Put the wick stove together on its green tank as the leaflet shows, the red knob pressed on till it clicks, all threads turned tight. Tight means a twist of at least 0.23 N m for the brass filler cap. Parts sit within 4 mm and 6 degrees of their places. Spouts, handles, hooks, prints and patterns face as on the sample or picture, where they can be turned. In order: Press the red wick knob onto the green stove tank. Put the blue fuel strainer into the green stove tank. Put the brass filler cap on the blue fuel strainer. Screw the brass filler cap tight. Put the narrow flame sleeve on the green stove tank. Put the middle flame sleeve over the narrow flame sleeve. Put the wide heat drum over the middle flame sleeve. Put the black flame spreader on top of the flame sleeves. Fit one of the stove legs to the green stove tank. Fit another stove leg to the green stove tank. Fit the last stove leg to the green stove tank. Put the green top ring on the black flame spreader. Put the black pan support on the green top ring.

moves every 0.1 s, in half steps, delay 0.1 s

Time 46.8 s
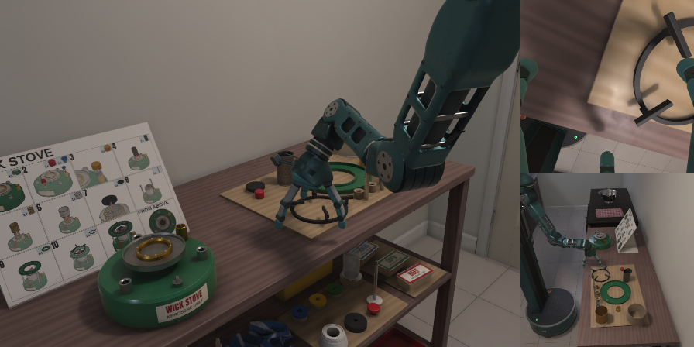C522 R522623482492599513584499554148t500416653i573542653m427542653e559568421

hold
R494490493501502504500t500506500i495497500m505497500
R485476483505506509500t500512500i490494500m510494500
R475460469508510514500t500511500i490494500m510494500
R466446459511512520500t500509500i491495500m509495500
R460436453513514526500t500506500i491495500m509495500
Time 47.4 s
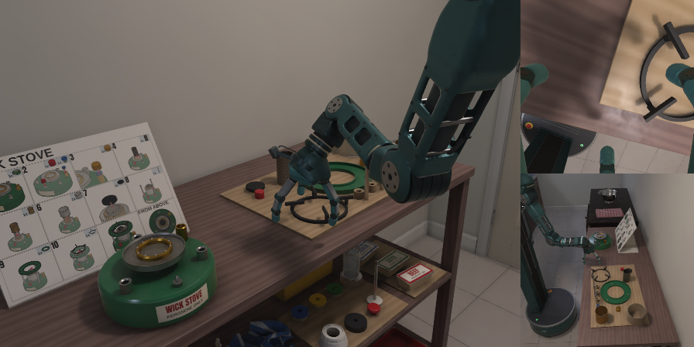C522 R518616478486597518587504549128t500427653i563536653m437536653e560571415

R458432449512516528500t500505500i491495500m509495500
R455430448512516528500t500505500i491495500m509495500
R454428450510516530500t500507500i491495500m509495500
R453428448510516530500t500508500i491495500m509495500
R456432450510514530500t500508500i490494500m510494500
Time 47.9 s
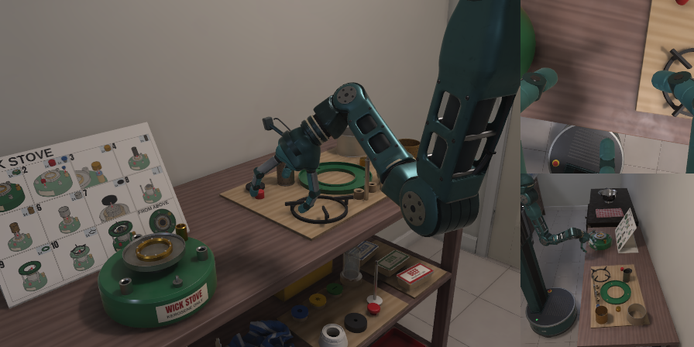C522 R506597465465588532590522537102t500437653i550529653m450529653e564576398

R462442456507512527500t500508500i490494500m510494500
R471456468506508521500t500508500i490494500m510494500
R483474482503504512500t500508500i490494500m510494500
R494490493502502506500t500508500i489494500m511494500
Rt500511500i489494500m511494500
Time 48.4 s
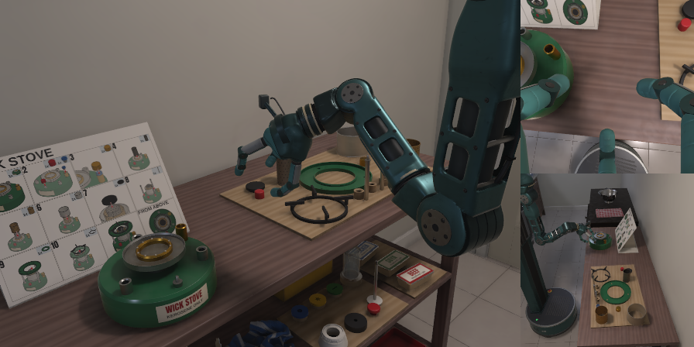C522 R498585457453579540588536532072t500449653i536521653m464521653e567577388

Rt500512500i490494500m506496500
Rt500512500i495497500m505497500
Rt500513500i497498500m504498500
Rt500506498i493496497m508495497
Rt500502500i499499500m502499500 B505500496
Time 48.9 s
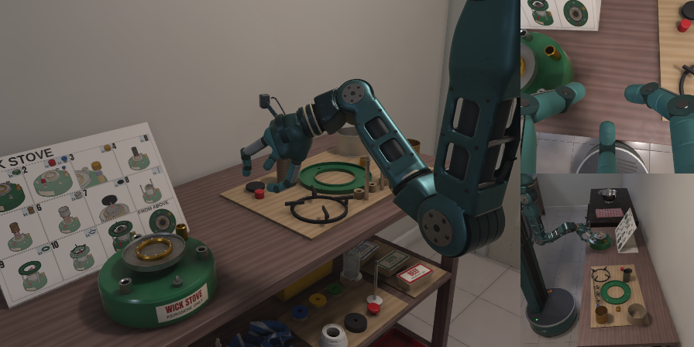C522 R498585457453578541588536532044t500467653i525515653m474515653e567577387

Rt500502499i499499499m502499499 B518500484
Rt500514496i487492494m513492494 B534499470
R495506512498500499500t500502500i502501500m499501500 B546498460
Rt500503500i496498499m504498499 B549498458
R497504511t500495502i508505503m492505503 B544499463
